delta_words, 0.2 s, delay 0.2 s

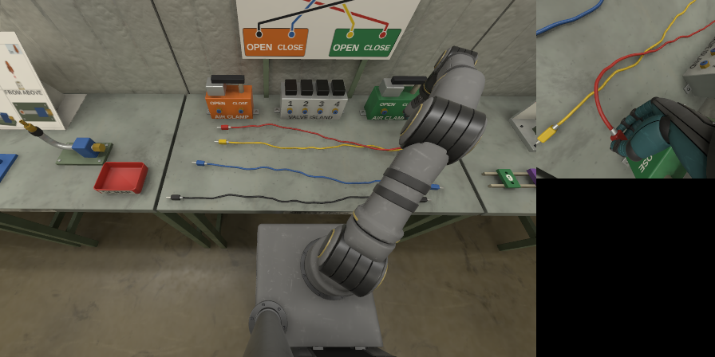R 502 525 501, 71 70 10, -70 69 17, 10, tips 13 27 105, 18 50 105, 3 50 105. Base. Head 0 62. Camera 618, 0 88 47, 100 0 0

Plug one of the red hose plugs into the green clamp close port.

R left 6 down 34 away 14 tipnear 4 ccw 9 tipright 4 close 10t500511497i500492497m500496498 E500500
